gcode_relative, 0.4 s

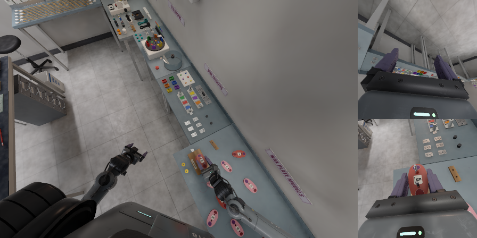R 298 -108 159, 57 56 -60, 71 -71 2, 49. L 230 292 183, 44 5 -90, 19 97 15, 94. Base. Camera 213 18 984, 34 11 -93, 32 -95 0

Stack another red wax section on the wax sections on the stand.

T1 G91 G1 X0.7 Y0.2 Z-60.7 A0.0 B1.0 C0.0 S38.8
